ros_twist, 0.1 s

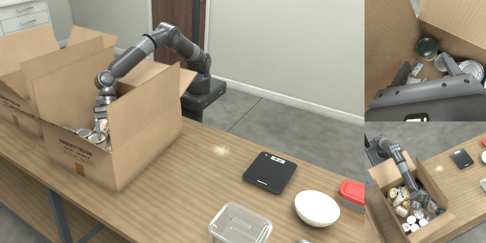R 166 -822 192, 46 -41 -79, -67 -74 -1, 82. Camera 981 -1511 920, -48 69 -54, 82 57 1

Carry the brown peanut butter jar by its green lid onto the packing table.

twist: {linear: {x: -0.002, y: -0.001, z: -0.008}, angular: {x: 0.00, y: 0.00, z: 0.00}}
gripper: {position: 0.082}
